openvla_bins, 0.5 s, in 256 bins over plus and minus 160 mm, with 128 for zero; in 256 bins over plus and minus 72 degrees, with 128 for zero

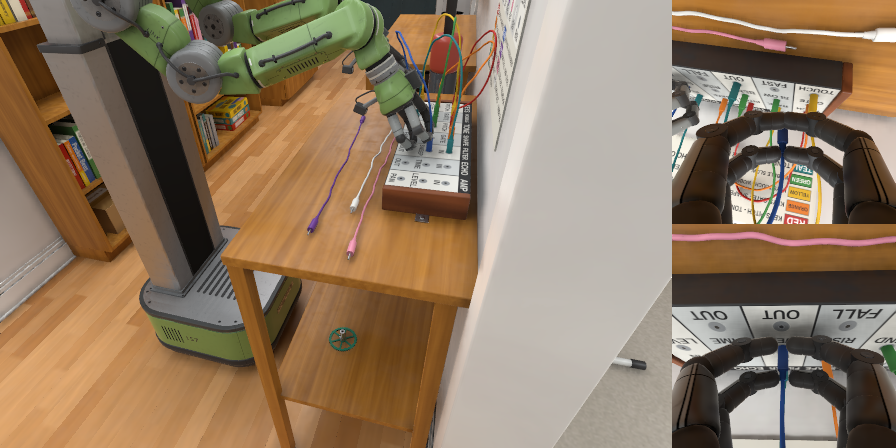R 178 -167 787, 56 75 36, 28 -58 77, 7, tips 18 -13 130, 18 10 130, -18 12 130, -18 -12 130. L 165 -341 928, 71 69 11, 32 -46 83, 0, tips 19 5 131, 18 -4 131, -18 -10 130, -18 8 130. Base. Camera 1183, -4 -79 -61

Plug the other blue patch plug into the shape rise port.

126 125 127 128 128 128 33 128 128 128 128 128 128 128 127 128 128 128 129 128 128 128 128 128 128 0 128 128 128 128 128 128 128 128 128 128 128 128 128 128 128
